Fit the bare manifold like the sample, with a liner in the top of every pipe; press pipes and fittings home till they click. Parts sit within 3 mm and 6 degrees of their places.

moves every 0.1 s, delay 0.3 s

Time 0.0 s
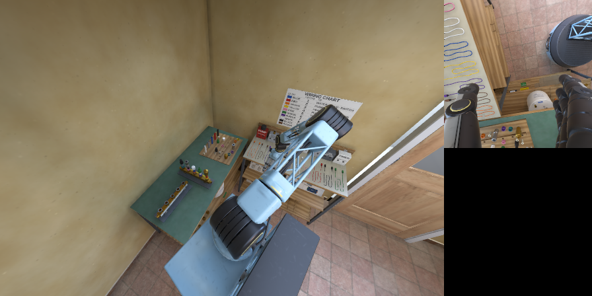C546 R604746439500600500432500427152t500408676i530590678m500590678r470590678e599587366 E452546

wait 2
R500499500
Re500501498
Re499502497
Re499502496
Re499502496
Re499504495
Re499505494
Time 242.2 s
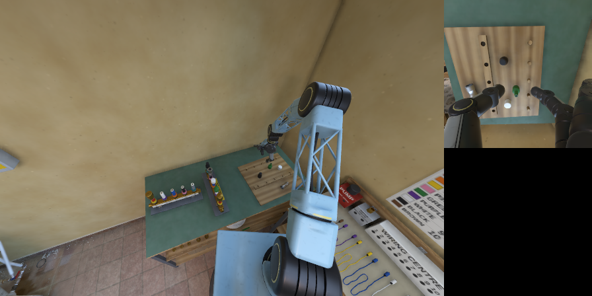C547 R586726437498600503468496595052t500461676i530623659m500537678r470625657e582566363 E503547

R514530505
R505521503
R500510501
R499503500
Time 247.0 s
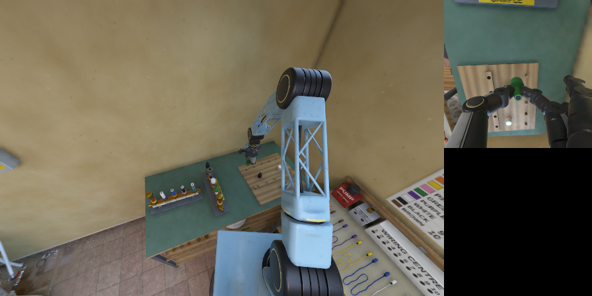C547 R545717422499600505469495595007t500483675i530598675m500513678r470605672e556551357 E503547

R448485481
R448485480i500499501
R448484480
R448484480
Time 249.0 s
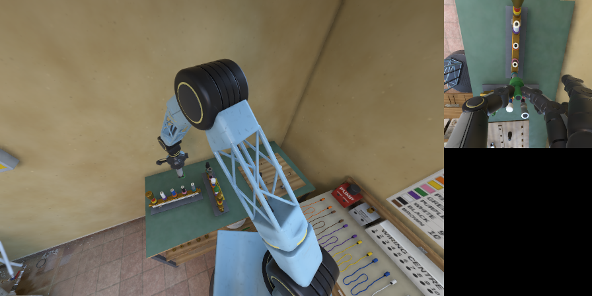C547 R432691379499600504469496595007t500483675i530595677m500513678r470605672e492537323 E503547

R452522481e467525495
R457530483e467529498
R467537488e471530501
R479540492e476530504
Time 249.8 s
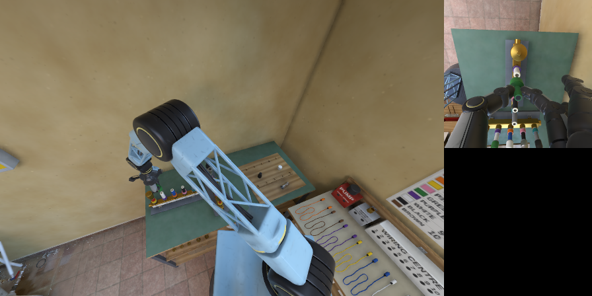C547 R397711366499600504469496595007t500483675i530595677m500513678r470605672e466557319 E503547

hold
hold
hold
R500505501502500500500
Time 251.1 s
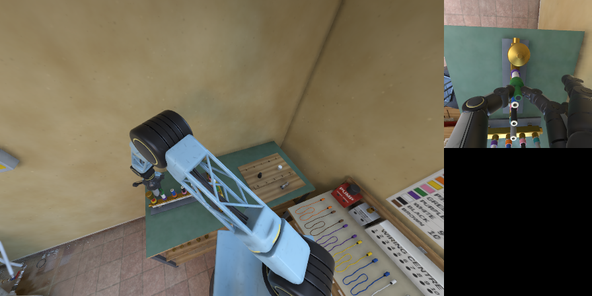C547 R396723366498600506469493595007t500483675i530595677m500513678r470605672e460565320 E503547

R501511500
R501513500
R501513499
hold
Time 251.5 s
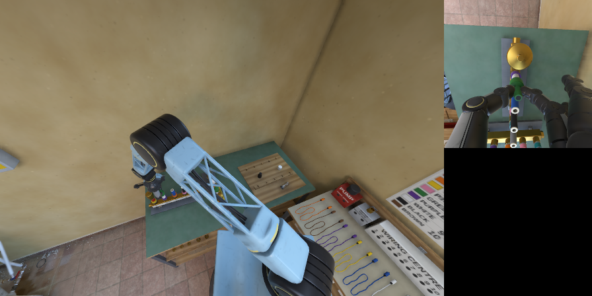C547 R396727366498600507469493595007t500483675i530595677m500513678r470605672e459568321 E503547

hold
R501511500t500510496m500484493r500501499
R501510500t500499500m500499500r500501500
Rm500500501r500501500
Rm500501501
Rt500500499
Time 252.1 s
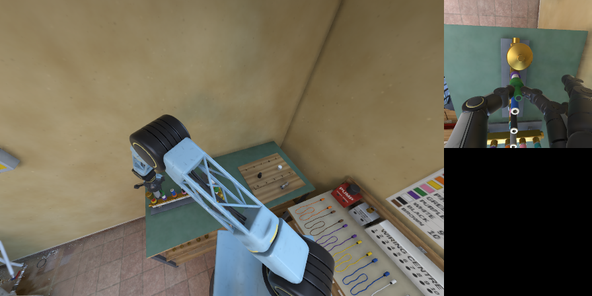C547 R395728367498600507469493595007t500483675i530595677m500513677r470605672e458569321 E503547

Rt500499500i500502499m500503501r500501499
R502508499t500495501i500504498m500507502r500503498
Rt500489501i500516491m500515502r500512492
R501506499t500483502i500517490m500521503r500511492
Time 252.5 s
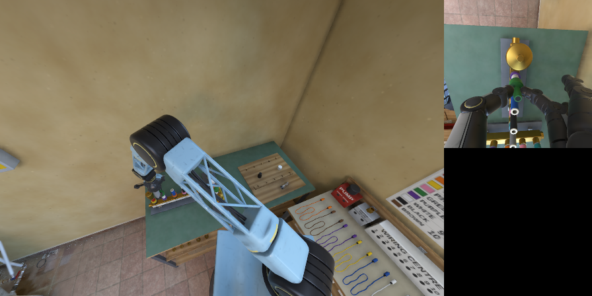C547 R395728367498600507469493595009t500481675i530595677m500513676r470605672e458569321 E503547

R501505499t500478501i500516490m500526502r500515488
R501502499t500473502i500516489m500514501
R501497500t500484500i500512491r500509493
R502485500t500497500i500509493m500501500
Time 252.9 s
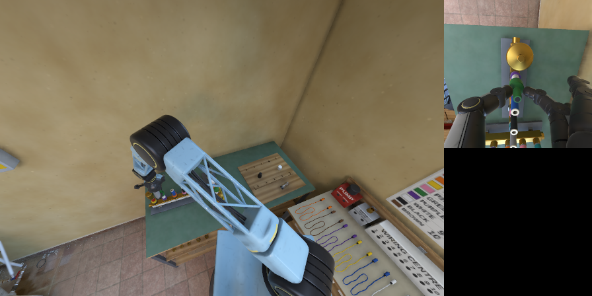C547 R396729367498600507469493595025t500476674i530607670m500525678r470610669e458569321 E503547

R505473501t500504500
R516462505t500506500r500505496
R532457510r500505496
R547461516r500505496
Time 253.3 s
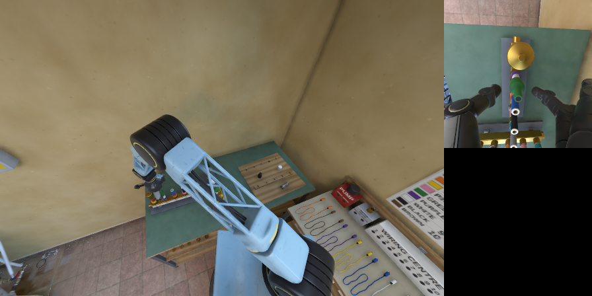C547 R397727366499600506469493595062t500454676i530623658m500538678r470616664e459568321 E503547

R556471519r500505495
R561481521
R564488522
R565493522
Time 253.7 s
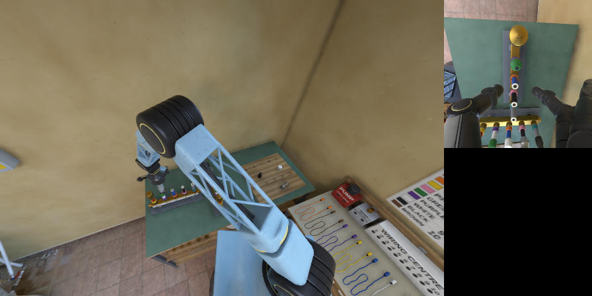C547 R408711370498600507469493595056t500459676i530624658m500538678r470621660e470553320 E503547

R565497522
R565500521
R565501521
R565503522
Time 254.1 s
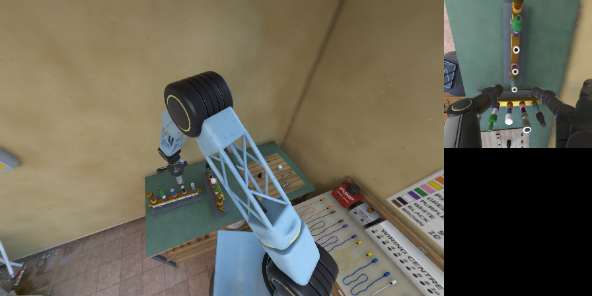C547 R435704379498600507469493595056t500459676i530624658m500538678r470624657e487542326 E503547

R565505522
R565506522
R564507522
R564508521
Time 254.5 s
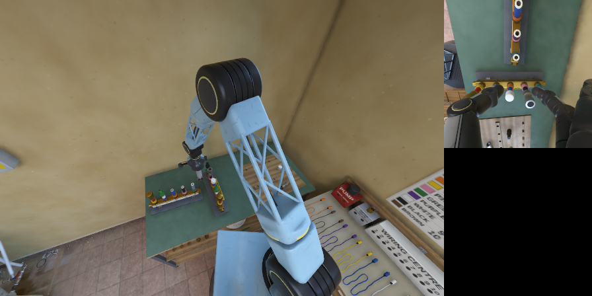C547 R463705388498600506469493595056t500459676i530624658m500538678r470625657e503538333 E503547

R564508521
R565508521499500499500
R565508521
R564509522
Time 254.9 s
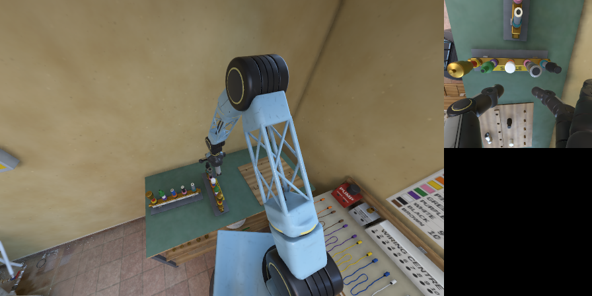C547 R490708397498600506469493595056t500459676i530624658m500538678r470625657e519538341 E503547

R564509522
R564508522
R564508521e548512511
R564509521e548513510
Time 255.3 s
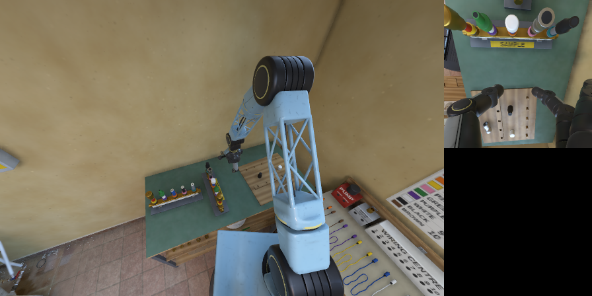C547 R518711406498600505468495595056t500459676i530624658m500538678r470625657e538541348 E503547

R564509521e545515509
R564510521
R564511521
R564513521
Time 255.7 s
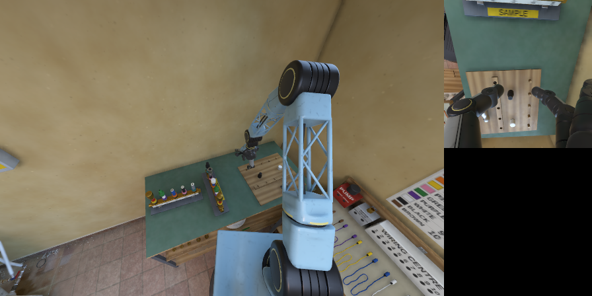C547 R545715415498600505468495595056t500459676i530624658m500538678r470625657e558546353 E503547

R563515521
R562517521500501500500
R562519521
R561522520
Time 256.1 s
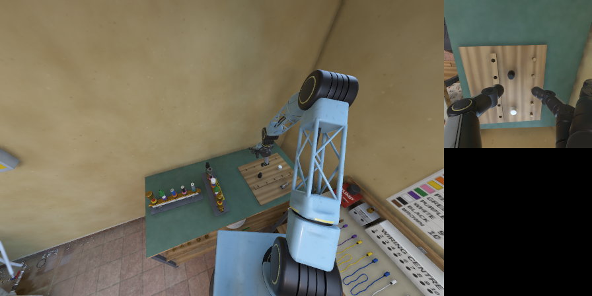C547 R573720424498600505468495595056t500459676i530624658m500538678r470625657e577554356 E503547

R559526520
R555532519
R552538517
R541541514501500499500
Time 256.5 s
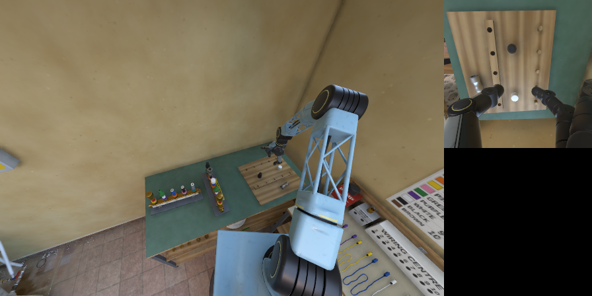C547 R599728433498600504469496595056t500459676i530624658m500538678r470625657e594568359 E503547

R528541510
R515535506
R506526502501500499500
R501515501
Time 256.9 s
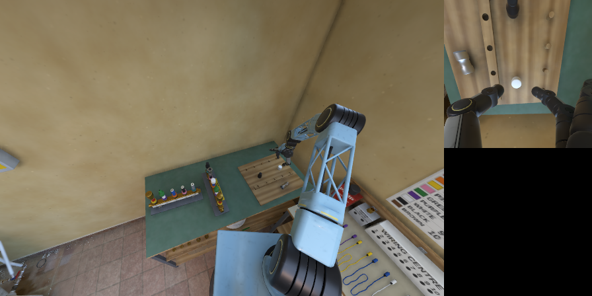C547 R621744440498600503469496595056t500459676i530624658m500538678r470625657e607587362 E503547

R499506500
hold
hold
hold
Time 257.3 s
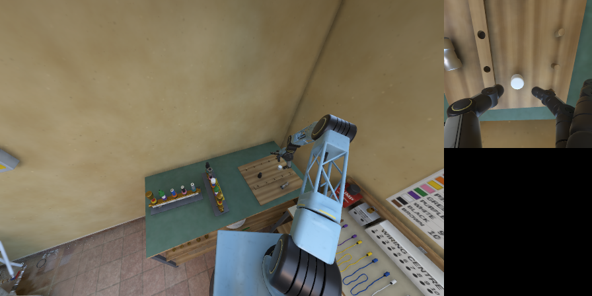C547 R626756442498600504469496595056t500459676i530624658m500538678r470625657e609599365 E503547

hold
hold
R500511500t500502500m500497500
R499522500t500505500m500495500
R499526500m500495500
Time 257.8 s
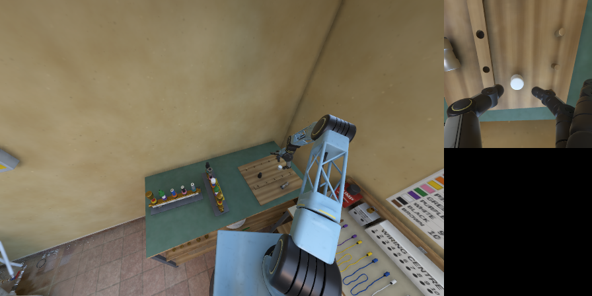C547 R626756442499600504469495595056t500459676i530624658m500538678r470625657e609599365 E503547

R500521500t500505500m500495500
R500512499t500505500m500495500
Rt500505500m500495500
Rt500505500m500495500
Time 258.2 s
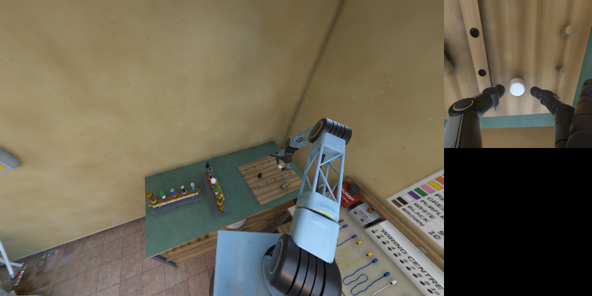C547 R625763442498600504469496595049t500462676i530624658m500535678r470625657e609605366 E503547

Rt500505500m500495500
Rt500505500m500495500
Rt500505500m500495500
Rt500505500m500495500
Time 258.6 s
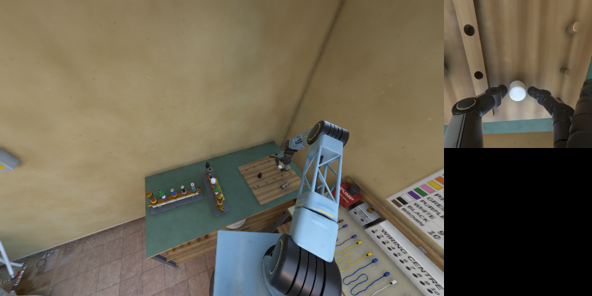C547 R625766442499600504469495595038t500468676i530624658m500529678r470625657e609607367 E503547

Rt500505498m500491497r500499501
Rt500516494i500497502m500473489r500496504
Rt500527488i500493506m500458478r500493506
Rt500530487i500491508m500455475r500493506
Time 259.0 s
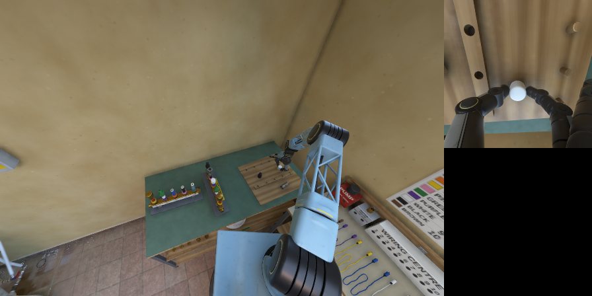C547 R625766442499600504469495595030t500472676i530624658m500525679r470625657e609607367 E503547

Rt500531487i500492506m500455475r500492506
R500498500t500530487i500494504r500492506
R499488500i500494504r500492506
R495475498i500493504m500454475r500492505
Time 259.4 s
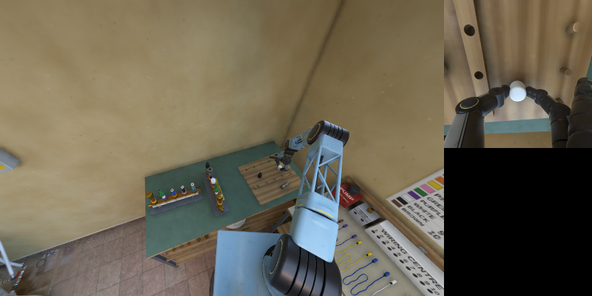C547 R625766442499600504469495595026t500474675i530616664m500523677r470619662e609607367 E503547

R483464494i500493504r500492505
R470460489i500494504r500492505
R460462487i500494503r500492505
R455467485r500493504
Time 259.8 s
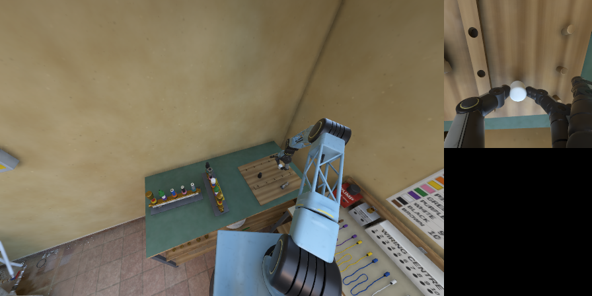C547 R625761441499600505469495595026t500474675i530608670m500523677r470610668e608602366 E503547

R453473483i500498501
R451476483i500497501
R449479483
R449480483
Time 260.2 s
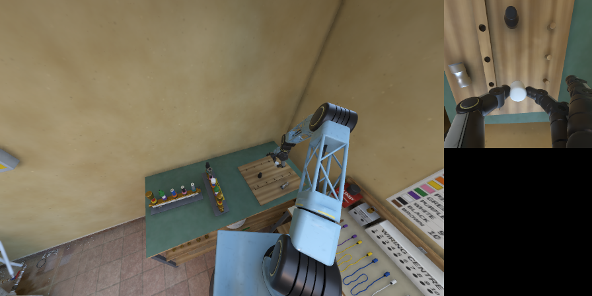C547 R609745436499600505469495595026t500474675i530600674m500523677r470601674e599583364 E503547

R448482483i500497501r500498500
R447483483
R447483483r500498501
R448483482
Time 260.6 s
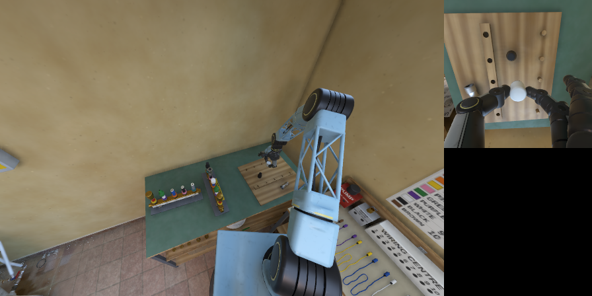C547 R588736429499600505469495595026t500474675i530597675m500523677r470599675e585568363 E503547

R448483482
R448483482
R448483483
R448483483
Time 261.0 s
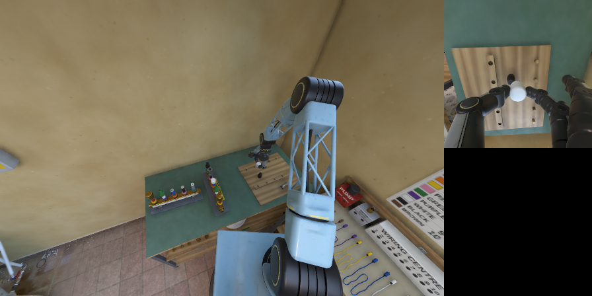C547 R565728422499600505469495595026t500474675i530595676m500523677r470596676e570558361 E503547

R448483483
R448484482
R447484482
R448483482
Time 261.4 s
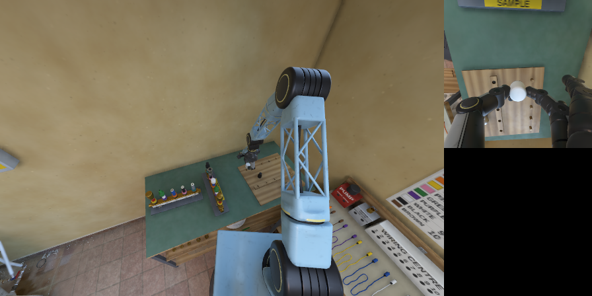C547 R543721414499600505469495595026t500474675i530595676m500523677r470596676e553549356 E503547

R448483482
R448483483
R448484483
R447485482e474491484
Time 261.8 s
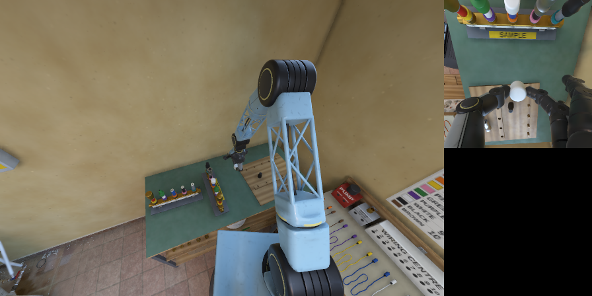C547 R521714407499600505469495595026t500474675i530595676m500523677r470596676e538543350 E503547

R447486482e475493484
R448486482e473494483
R447487482e472495483
R446488482e472497483
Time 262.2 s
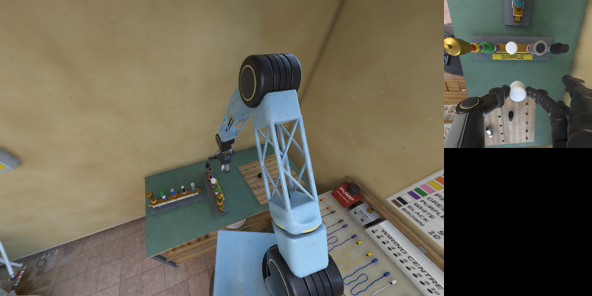C547 R498707399499600505469495595026t500474675i530595676m500523677r470596676e524538342 E503547

R447490482e472499484
R447491482e472500485
R446492482e472502486
R446494482e472504486
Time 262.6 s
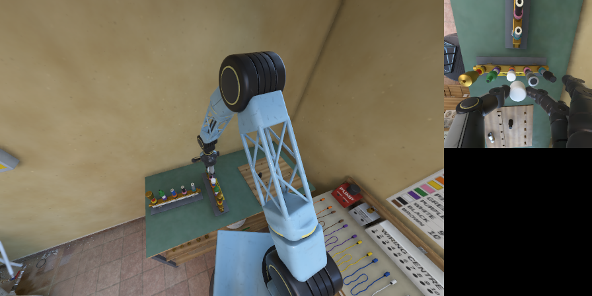C547 R475701392499600505469495595026t500474675i530595676m500523677r470596676e512536335 E503547

R446497481e471507488
R446501481500500501500e470509489
R446506481
R447510483
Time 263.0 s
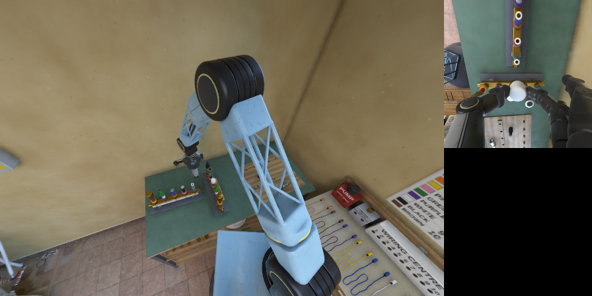C547 R452698384499600505469495595026t500474675i530595676m500523677r470596676e500536328 E503547

R451519484
R456528485500499501500
R466536489
R478539493500500501500
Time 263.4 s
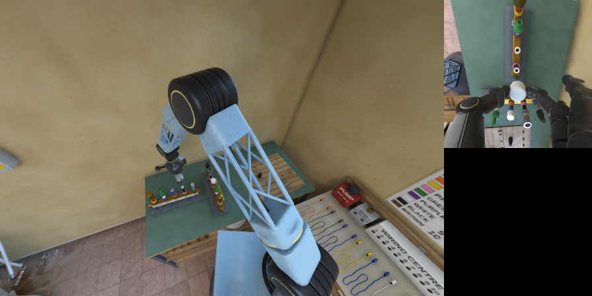C547 R429701377499600504469496595026t500474675i530595676m500523677r470596676e486542324 E503547

R490534497
R497524498
R499511500
hold
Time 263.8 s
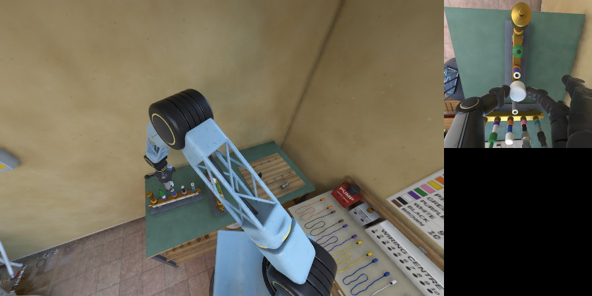C547 R414715372499600504469496595026t500474675i530595676m500523677r470596676e473555325 E503547

R501500500
hold
hold
hold
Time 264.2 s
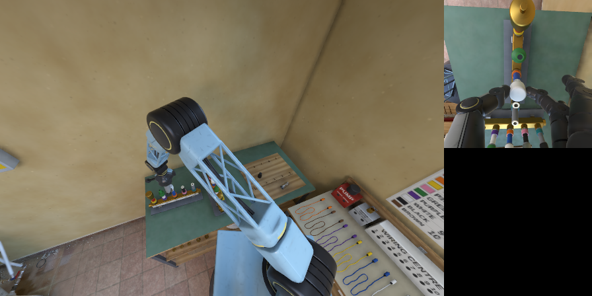C547 R412721371499600504469496595026t500474675i530595676m500523677r470596676e470559327 E503547

R500505500501500499500
R500510501
R500512500
R501511501
